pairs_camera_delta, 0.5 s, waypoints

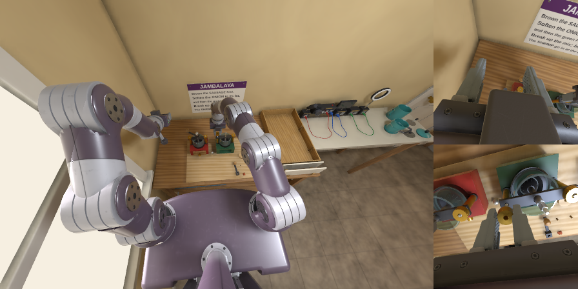R 5 -77 958, 0 53 85, 100 -4 3, 24. L -273 -141 726, -13 -39 91, 99 -13 8, 60. Base. Camera 1842, 0 -52 -85

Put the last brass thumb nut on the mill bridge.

R: position x=+1 y=+1 z=+3 rotation rx=+0.0 ry=+0.1 rz=-0.1 grip=-14 | L: position x=+1 y=+0 z=+0 rotation rx=+0.0 ry=+0.0 rz=+0.3 | base forward=+0 left=+1 turn_left=+0.0
